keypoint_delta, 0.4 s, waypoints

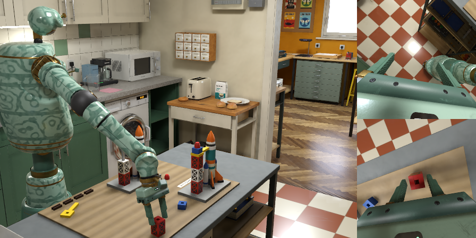R -70 689 1174, 20 96 -18, -67 0 -74, 52. L -609 488 2229, 50 87 -4, -8 0 -100, 110. Base. Camera 759, 0 27 96, 100 0 0

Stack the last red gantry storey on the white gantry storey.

R500520501500499499500499499 L500500500 B500500500
